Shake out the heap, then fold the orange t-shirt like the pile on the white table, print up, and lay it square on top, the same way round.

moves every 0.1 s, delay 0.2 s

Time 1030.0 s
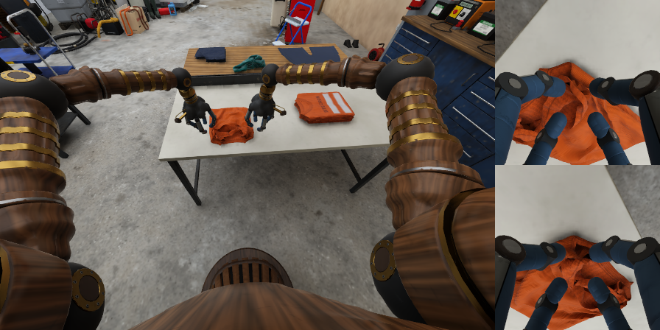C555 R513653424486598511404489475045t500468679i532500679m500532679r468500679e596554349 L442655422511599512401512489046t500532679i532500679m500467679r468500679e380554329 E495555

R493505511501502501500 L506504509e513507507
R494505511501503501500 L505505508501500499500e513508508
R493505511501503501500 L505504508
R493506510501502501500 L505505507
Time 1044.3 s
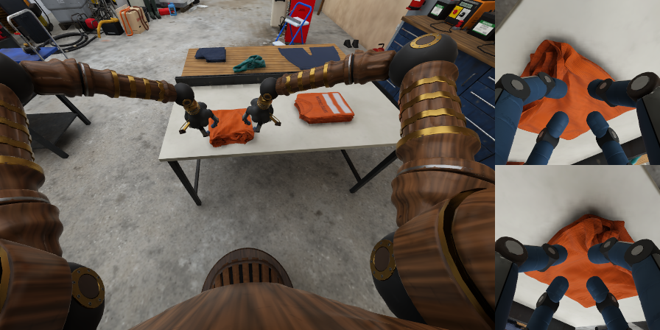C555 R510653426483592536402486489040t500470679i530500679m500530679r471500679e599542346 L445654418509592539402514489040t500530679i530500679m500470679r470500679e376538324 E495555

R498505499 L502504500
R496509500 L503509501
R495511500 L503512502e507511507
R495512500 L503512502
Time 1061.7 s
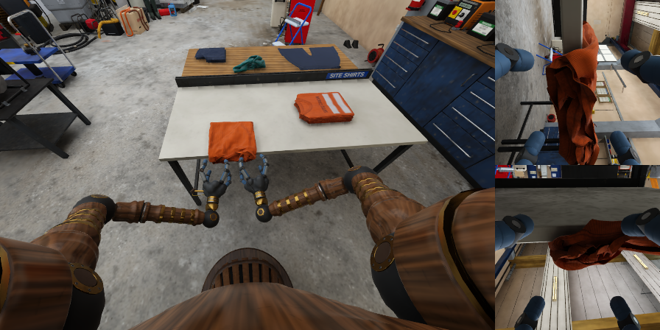C555 R505688381481497598431429484135t500423679i577500679m500577679r423500679e604631320 L457691377502497600429429499134t500577679i577500679m500423679r423500679e373632293 E495555

R497499512 L500499513
R497499513 L500500514
R498499514 L499499515
R498499515e494496506 L499499516
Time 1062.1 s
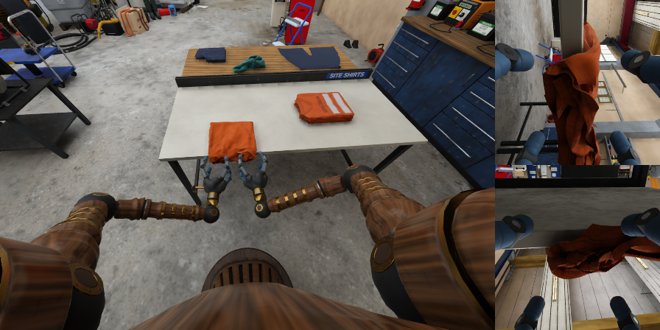C555 R504688386481497598431429484135t500423679i577500679m500577679r423500679e603630321 L457691383502497600429429499134t500577679i577500679m500423679r423500679e374631295 E495555

R497499516e493496507 L499499517
R497499517e494497506 L499499518
R497499516 L499499517
R499499509 L499499510
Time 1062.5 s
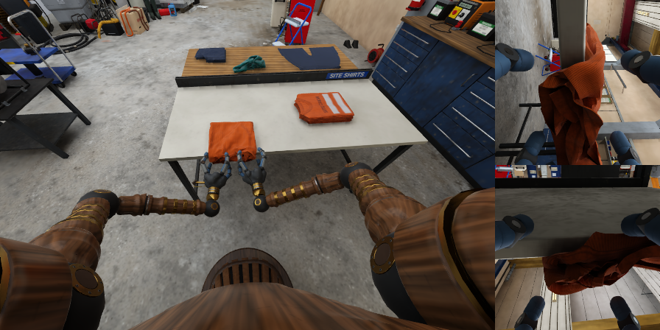C555 R503688394481497598431429484135t500423679i577500679m500577679r423500679e600629324 L457691391502497600429429499134t500577679i577500679m500423679r423500679e376630297 E495555

R500499502
hold
hold
hold
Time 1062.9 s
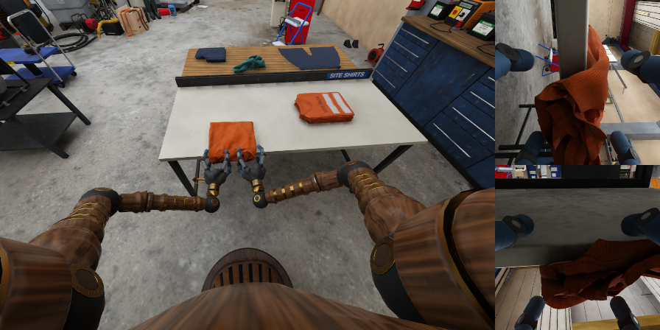C555 R503688396481497598431429484135t500423679i577500679m500577679r423500679e600628324 L456691393502497600429429499134t500577679i577500679m500423679r423500679e376630298 E495555

hold
R500499499501500500500
hold
hold
hold
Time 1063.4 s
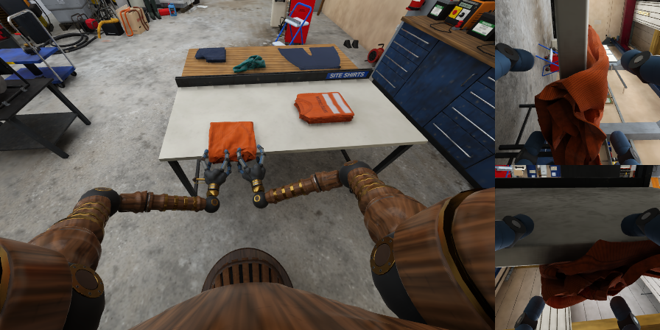C555 R503688396481496598431429484135t500423679i577500679m500577679r423500679e600628324 L456691393502497600429429499134t500577679i577500679m500423679r423500679e376630298 E495555

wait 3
R500499498t500501500i499500500m500499500r501500500 L501498498501500500500t500499500i499500500m500501500r501500500
R500498497t500503500i496500500m500495500r504500500 L501497497t500496500i495500500m500505500r505500500
R501497497t500514499i480500498m500480498r520500498 L500497497t500486499i479500498m500521498r521500498
R501496497501500501500t500504500i496500500m500496500r504500500 L500497497t500496500i496500500m500504500r504500500
R501497497t500501500i498500500m500498500r502500500 L501496497501500500500t500496500i495500500m500505500r505500500
R501497497501500500500t500502500i501500500m500501500r499500500 L501496497t500499500i502500500m500498500r498500500
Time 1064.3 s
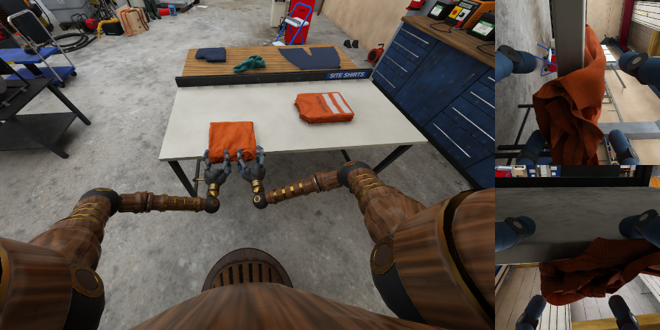C555 R503687396481496598431429484115t500431679i566500678m500566678r434500678e600628324 L456690393502496600429429498114t500568679i565500678m500435678r435500678e376630298 E495555

R501497497t500505500i492500500m500493500r508500500 L500497497
R501497497t500501500i498500500m500498500r502500500 L500497497501500500500t500498500i497500500m500503500r502500500
R500497497t500504500i498500500m500498500r502500500 L500496497t500498500i496500500m500504500r503500500
R500496498t500508499i490500499m500490499r509500499 L500496497t500491499i486500498m500514498r514500498
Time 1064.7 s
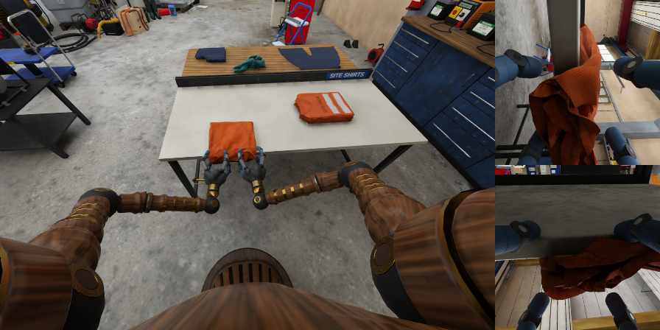C555 R503686394481495598431429483111t500433679i564500679m500564679r436500679e601628324 L457689391502495600429429498113t500567679i566500678m500434678r434500678e375630298 E495555

R500496498t500502500i498500500m500498500r502500500 L500497498t500496500i497500500m500503500r504500500
R501497498t500504500i496500500m500496500r504500500 L501497498t500494499i493500499m500507499r507500499
R500497498t500505499i493500499m500494499r507500499 L501496497t500486497i482500496m500518496r518500496
R500497498t500513498i483500497m500483497r517500497 L500496497t500496501i498500501m500502501r502500501
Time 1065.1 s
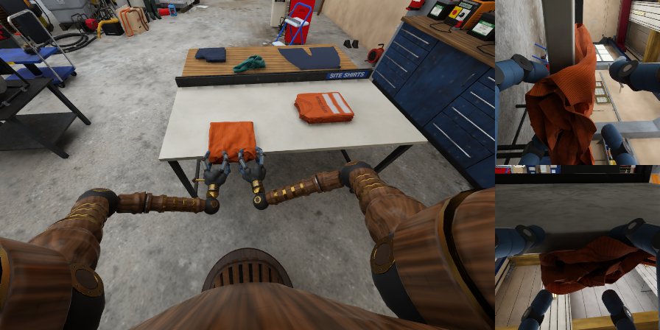C555 R503685394481495598431429483102t500438679i560500679m500559678r440500678e601628324 L457688391502495600429430497099t500561678i558500678m500442678r442500678e375630298 E495555

R500497498t500503501i498500501m500498501r502500501 L500497497t500500501i500500501m500500501r500500501
R501497499t500503500i496500500m500497500r504500500 L501497497t500497501i496500501m500504501r503500501
R501497499t500510498i486500497m500487497r514500497 L501496498t500499501i501500501m500499501r499500501
R500497499t500504501i498500501m500498501r501500501 L500496499t500497500i496500500m500504500r504500500
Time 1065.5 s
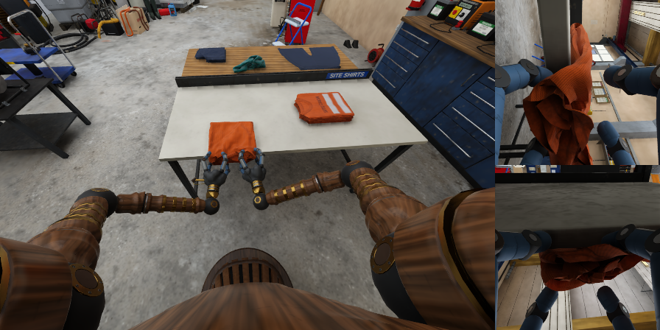C555 R503684393481495598431429483086t500446678i551500678m500551678r449500678e602628324 L457686390502495600429430497087t500555678i551500678m500448678r448500678e374629297 E495555

R500497499t500499501i501500501m500501501r499500501 L500496499499500500500t500489497i485500496m500515496r515500496
R500496500t500507499i490500498m500490498r510500498 L500496499t500495500i498500501m500502501r502500501
R501496500499500500500t500518494i475500491m500476491r525500491 L500496499t500498500i498500500m500502500r502500500
R501497499t500523491i469500486m500469487r531500486 L500496499t500494499i492500498m500508498r508500498
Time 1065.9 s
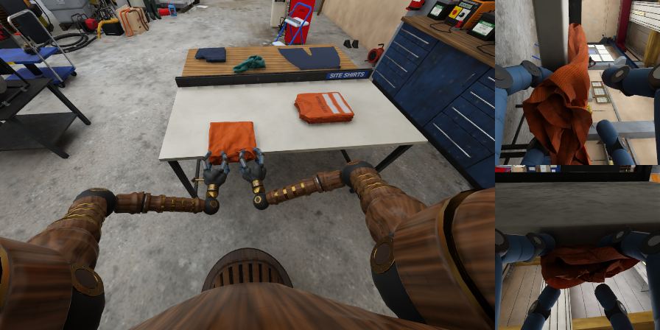C555 R503683393481495598431429483077t500450678i546500678m500547678r454500678e602627324 L457685390502496600429429498067t500545677i541500676m500459676r459500676e373628297 E495555

R500497499t500518493i476500489m500476490r524500489 L500496499t500498501i501500501m500499501r499500501
R500497499t500506499i492500498m500492499r508500499 L500497499499500500500t500496499i494500499m500506499r505500499
Rt500497504i504501505m501505505r495500506 L500498499t500502501i506500502m500494502r494500502
Rt500494505i507501506m501508506r491500507 Lt500502501
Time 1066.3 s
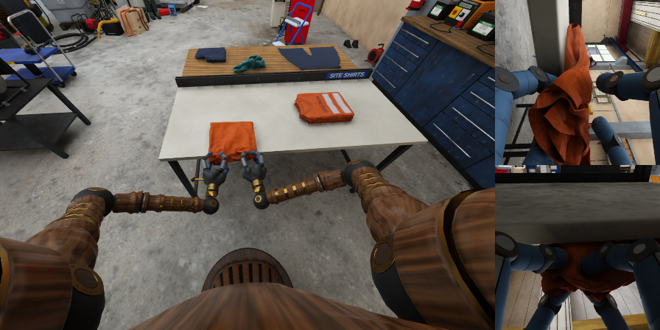C555 R503682394481496598431429484023t500475670i517499667m499517667r484500666e603627324 L457684389502496600429430498063t500542678i540500677m500460677r460500677e372627297 E495555

R501499500t500495504i507501505m501508505r491500506
Rt500496503i506501504m500506504r493500504 Lm500498501r498500501
Rt500497502i505501503m500505503r495500503
R500499499i504500503m500504503r496500503
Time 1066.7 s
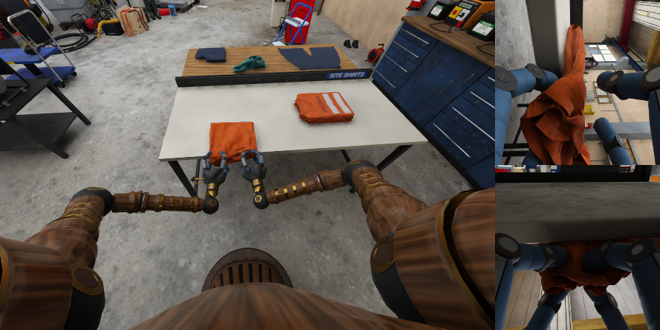C555 R503682394481496598431429484036t500469675i524499674m500525674r476500674e603626324 L457684389502497600429430499068t500544679i543500678m500456678r456500678e372627297 E495555

Ri503500502m500503502r497500502
Rt500499501i502500501m500502501r498500501
Ri502500501m500502501r498500501
Rt500499501
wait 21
R501498498t500498501i503500501m500503501r497500501
R501496498t500492501i510500501m500510501r490500501
R501495498t500486501i517500501m500516501r483500501
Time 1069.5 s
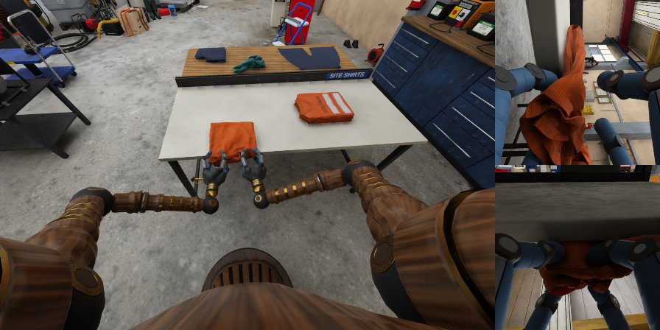C555 R503681394481496598431429484048t500465678i531500678m500532678r469500678e603626324 L457684389502497600429430499069t500544679i544500678m500456679r455500679e372627297 E495555

R500496499t500487500i517500500m500516500r484500500
R500496499r489500500
R500496499e500496504
R501496499499500500500
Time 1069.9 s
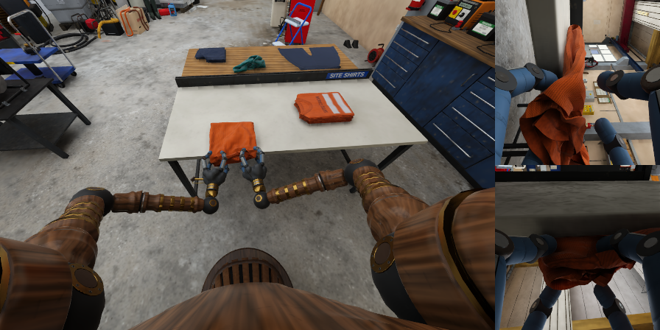C555 R503680393481496598431429484078t500451679i548500679m500548679r453500679e604626324 L457684389502497600429430499069t500544679i544500678m500456679r455500679e372627297 E495555

R500496499498500499500
R501496499498500499500 L500498499499500500500
R501496499498500500500 L500498499498500500500
R501496500498500500500 L500498500497500500500
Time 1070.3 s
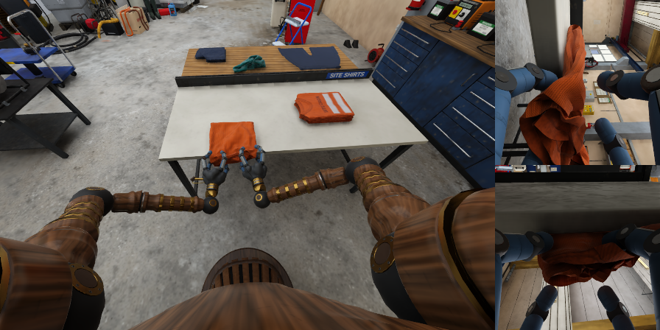C555 R503678393481498598431429485082t500449679i551500679m500551679r449500679e605623325 L457683389502497600429430499069t500544679i544500678m500456679r455500679e372627297 E495555

R500497501498500500500 L500498500497500500500
R500497500498500499500 L500498500497500500500
R500497500497500499500 L500497499497500500500
R500497500495500499500 L500497499498500500500
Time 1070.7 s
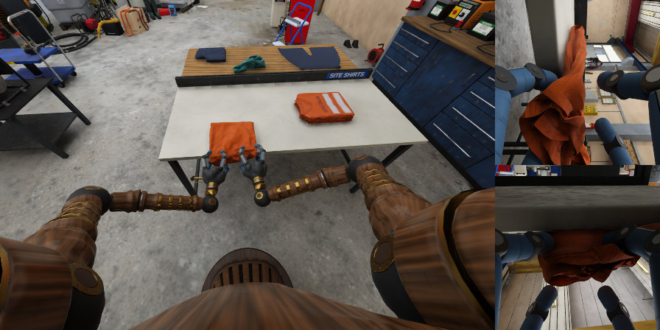C555 R503677394481502598431429488082t500449679i551500679m500551679r449500679e606622326 L456683390502501600429430502069t500544679i544500678m500456679r455500679e371625298 E495555

R500497501494500499500 L500497500498500500500
R500497502493500499500 L500496501497500500500
R500497502493500499500 L500496501497500501500
R500498502493500499500 L500496500497500501500
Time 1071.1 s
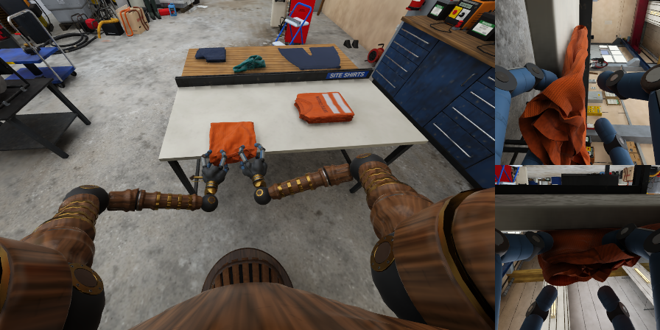C555 R503677394481509598429430493082t500449679i551500679m500551679r449500679e608619327 L456682390502505600429430505069t500544679i544500678m500456679r455500679e369624298 E495555

R501498503493500498500 L500496500497500500500
R500497503493500498500 L500496501497500500500
R500497503493500499500e501487507 L500496501497500500500
R500498504493500499500 L500495501498500500500
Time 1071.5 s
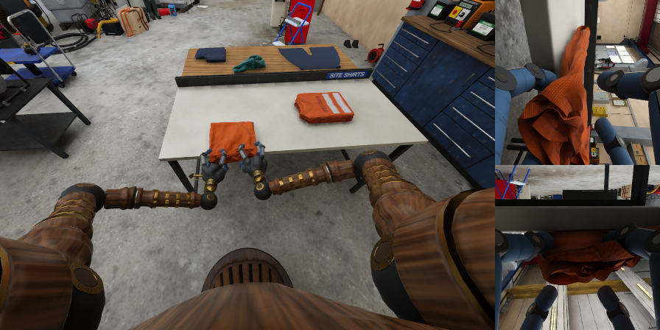C555 R503676396481520596428431501082t500449679i551500679m500551679r449500679e610615328 L456681391502510599430430508069t500544679i544500678m500456679r455500679e368621298 E495555

R499498504493499498500 L500496500498500500500
L500497500
R500498500499500500500
hold
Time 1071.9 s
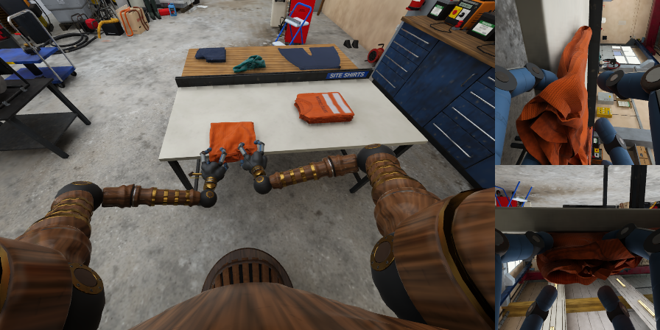C555 R503676397481530593426433507082t500449679i551500679m500551679r449500679e611611330 L456680391502514599430430511069t500544679i544500678m500456679r455500679e367620299 E495555

hold
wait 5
Rt500506500i495500500m500495500r506500500 Lt500495500i496500500m500505500r505500500
hold
R500500499t500506500i495500500m500495500r506500500 Lt500495500i496500500m500506500r505500500
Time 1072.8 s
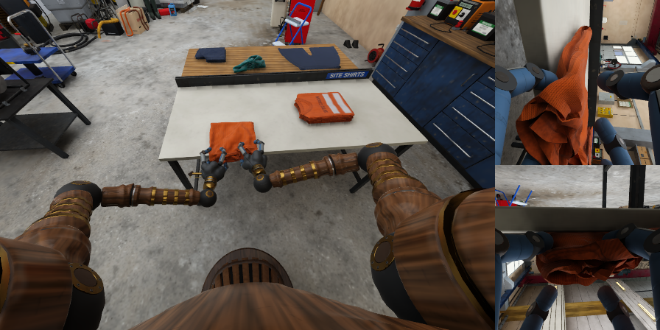C555 R503676397482531593426433508080t500451679i550500679m500550679r450500679e611611330 L456680391502514599430430511067t500543679i543500679m500456679r456500679e367620299 E495555

Rt500506500i495500500m500495500r506500500 Lt500495500i496500500m500506500r505500500
Rt500506500i495500500m500495500r506500500 Lt500495500i496500500m500506500r505500500
Rt500506500i495500500m500495500r506500500 Lt500495500i496500500m500506500r505500500
Rt500506500i495500500m500495500r506500500 Lt500495500i496500500m500506500r505500500
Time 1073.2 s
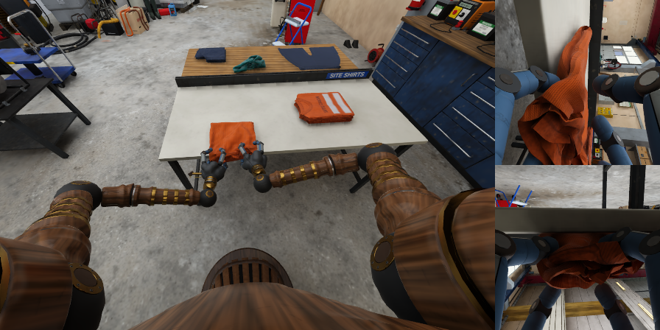C555 R503677397482531593426433508065t500459679i544500679m500544679r458500679e610611330 L456680391502514599430430511053t500536679i538500679m500464679r463500679e367620299 E495555

Rt500506500i495500500m500495500r506500500 Lt500495500i496500500m500506500r505500500
Rt500506500i495500500m500495500r506500500 Lt500495500i496500500m500506499r505500500
Rt500506500i495500500m500495500r506500500 Lt500495500i495500500m500506499r505500500
Rt500506500i495500500m500495500r506500500 Lt500495500i495500500m500506500r506500500
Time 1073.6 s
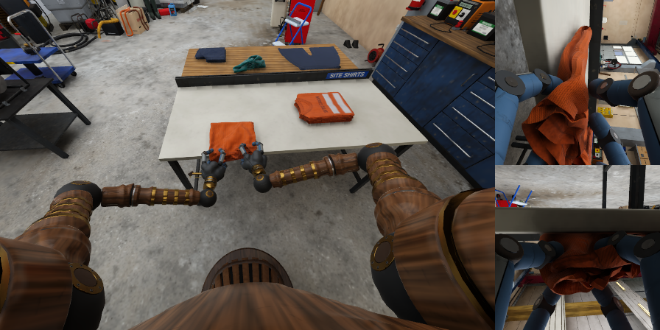C555 R503677397482531593426433508052t500466679i538500679m500538679r465500679e610611330 L456680391502514599430430511040t500529679i534500679m500470679r469500679e367620299 E495555

Rt500506500i494500500m500495500r506500500 Lt500495500i495500500m500505500r506500500
Rt500506500i494500500m500495500r506500500 Lt500495500i495500500m500505500r506500500
Rt500507499i494500499m500494499r506500499 Lt500495500i495500500m500506500r506500500
Rt500507499i494500499m500494499r507500499 Lt500495500i495500500m500506500r506500500
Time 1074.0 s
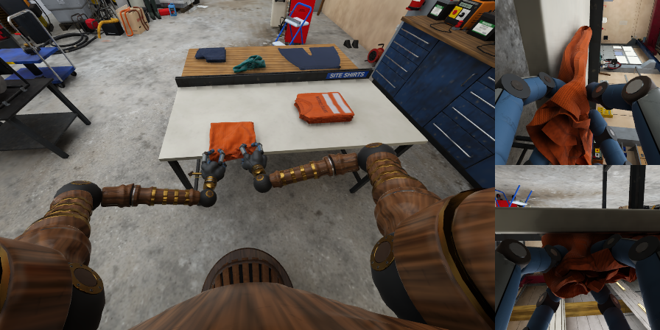C555 R503677397482531593426433508039t500474680i533500679m500532679r472500680e610611330 L456680391502514599430430511027t500523679i528500679m500476679r475500679e367620299 E495555

Rt500506500i494500500m500495500r506500500 Lt500495500i495500500m500506500r506500500
Rt500505500i495500500m500496500r505500500 Lt500495500i494500500m500507499r507500499
Rt500506499i494500499m500495500r506500499 Lt500494500i494500500m500507499r507500499
Rt500507499i493500499m500494500r506500499 Lt500494499i493500499m500507499r507500499
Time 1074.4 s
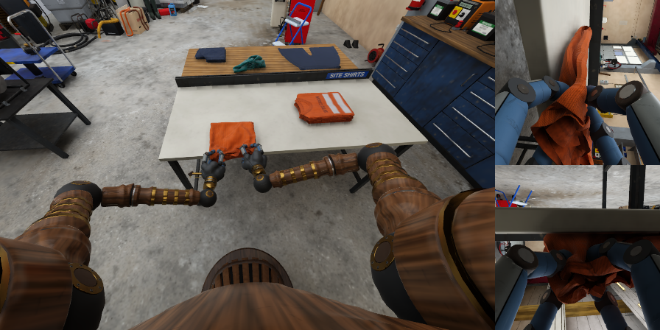C555 R503677397482531593426433508027t500481680i528500680m500527679r479500680e610611330 L456680391501514599430430511016t500517679i523500680m500482680r482500680e367620299 E495555

Rt500506499i493500499r506500499 Lt500493499i493500499m500507499r507500499
Rt500507499i493500499m500493499r506500499 Lt500493499i492501499m500508499r508499499
Rt500502499i492499499m500491498r507500499 Lt500497499i497501498m500504498r509499498
Ri492499498m500495498r508500498 Lt500493496i490501495m499512494r511499494
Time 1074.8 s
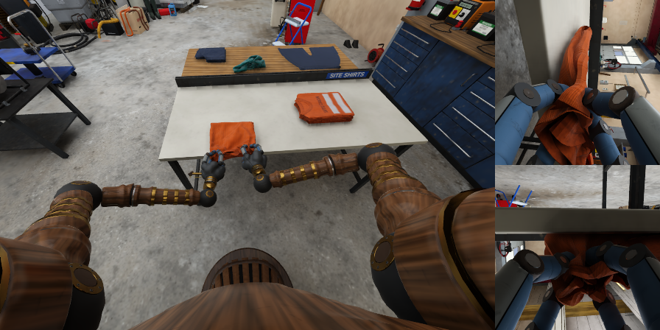C555 R503677397482531593426433508021t500485680i524501680m500525681r482500680e610611330 L456680391501514599430430511009t500514681i520499681m501485682r485501681e367620299 E495555

Rt500514493i482499491m500481490r518500490 Lt500480488i472501484m499529482r528499482
Rt500526484i467500478m500466478r532500477 Lt500470480i458501471m498543468r541499468
R501499500t500534476i456500466m501455466r543499464 Lt500466476i454502464m498548460r547499461
Ri459500468 Lm498547461
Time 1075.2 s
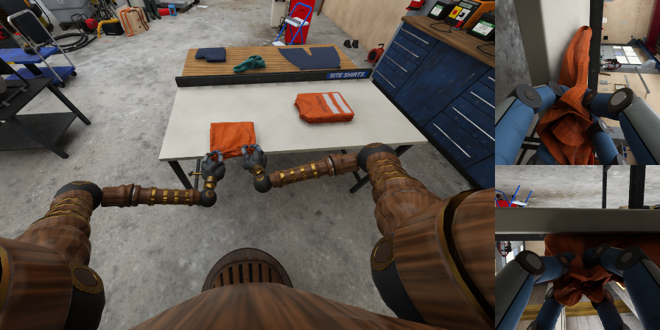C555 R503677397481531593426433508012t500488679i519500679m498520679r486503679e610611330 L456680391501514599429430511005t500511680i518498680m502486681r487501681e367620299 E495555

Rt500530478r541497466 L499500500
R500500499 Lr545499462
hold
R501500499
R501500500
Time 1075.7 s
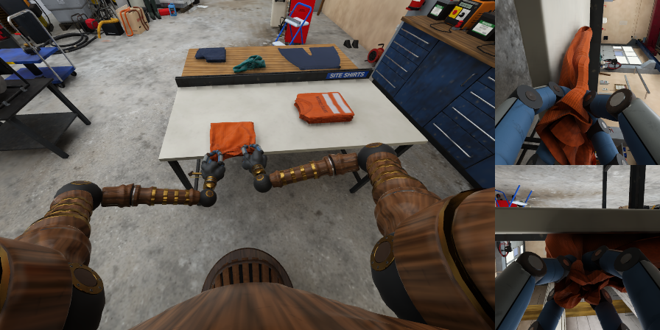C555 R503677398481531593426433508011t500489678i517501678m498519678r486503678e610611330 L456680392501514599429430511005t500511679i517498680m502487681r488501680e367620299 E495555

R501500500 L499499500
hold
R501500499
R500501499 L500499499499500500500
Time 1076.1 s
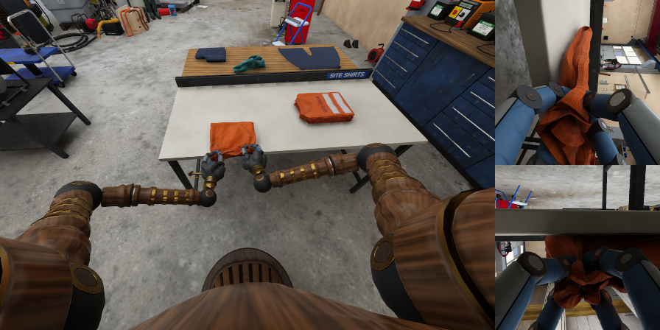C555 R503677398481531593426433508011t500489678i517501678m498519678r486503678e610611330 L456680392501514599429430511005t500511679i517498680m502487681r488501680e367620299 E495555

R500501500 L500499500
R501500500501500500500 L500499500499500500500
R501500500 L500499500498500500500
L499499500
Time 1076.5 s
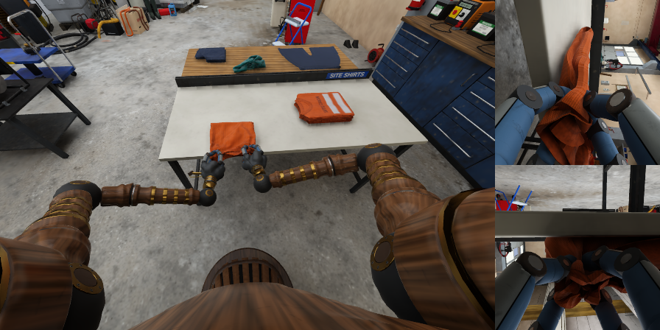C555 R503678398482530593426433507011t500489678i517501678m498519678r486503678e610612330 L456680392501515599429430511005t500511679i517498680m502487681r488501680e367619299 E495555

R500500500501500500500 L499499500499500500500
R500501500
L500499500499500500500
R501500499501500501500
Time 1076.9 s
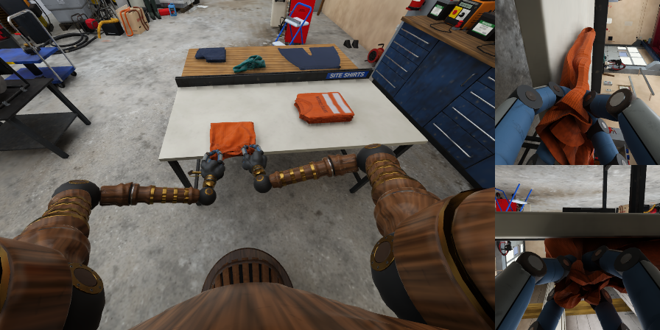C555 R503678398482529594426433507011t500489678i517501678m498519678r486503678e610612330 L455680392501517599429431513005t500511679i517498680m502487681r488501680e366618299 E495555

R501500499 L500499499498501501500
R501501500 L499499499
L499499500499500500500
R501500500501500500500 L500499500499500500500
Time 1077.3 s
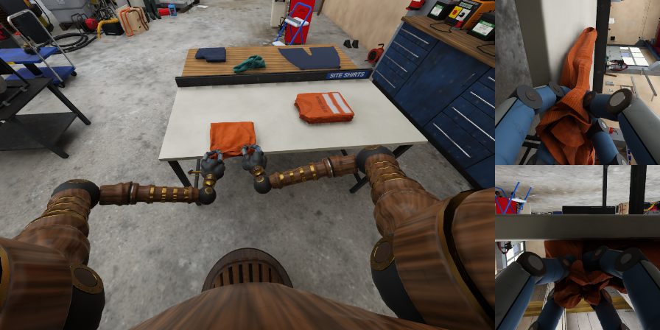C555 R503679398481528594427432506011t500489678i517501678m498519678r486503678e610613329 L456680393502519598429431514005t500511679i517498680m502487681r488501680e366618299 E495555

L500499499499500500500
R501499499
hold
L500499499
